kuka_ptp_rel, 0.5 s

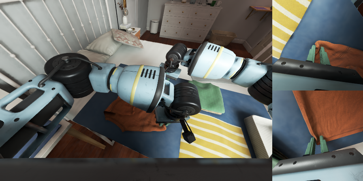R joints 117 31 -92 84 -100 81 -98, 615 -177 814, 15 -1 -99, 47 88 6, 17. L joints 121 -9 -97 96 -92 85 -73, 352 -125 814, 2 4 -100, -4 100 4, 16. Torso joints 338. Base. Head 0 52. Camera 211 0 1232, 62 0 -78, 0 -100 0

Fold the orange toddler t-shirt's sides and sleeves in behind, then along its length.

R: PTP_REL {A1 -0.14, A2 -0.49, A3 0.03, A4 -0.52, A5 -0.20, A6 -0.31, A7 0.01}
R: GRIP(10.9)
L: PTP_REL {A1 0.03, A2 0.59, A3 0.00, A4 0.81, A5 -0.03, A6 -0.03, A7 0.00}
L: GRIP(7.2)
